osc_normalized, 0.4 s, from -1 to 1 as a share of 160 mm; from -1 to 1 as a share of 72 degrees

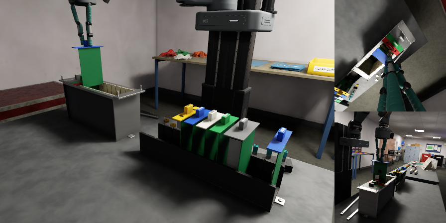R 550 -344 353, -1 0 -100, 1 -100 0, 19. Base. Camera 1069 476 408, -74 -57 -36, -62 79 2

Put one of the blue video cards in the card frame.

[-0.002, 0.006, -0.078, 0.000, 0.000, 0.000, 1.00, 0.000, 0.000, 0.000]
